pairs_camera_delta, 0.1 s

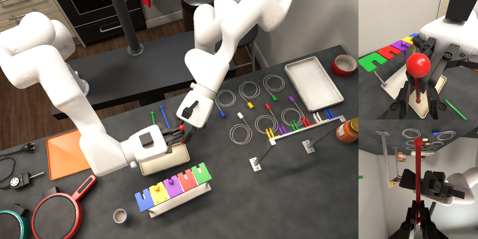R -9 44 835, 92 -36 17, -40 -83 39, 6. L 13 51 884, -44 89 14, -85 -46 24, 32. Camera 1015, -8 -40 -92

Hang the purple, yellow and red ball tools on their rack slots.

R: position x=+0 y=+0 z=+0 grip=-6 | L: position x=+1 y=-1 z=+0 rotation rx=-0.1 ry=+0.0 rz=-0.1 grip=-32
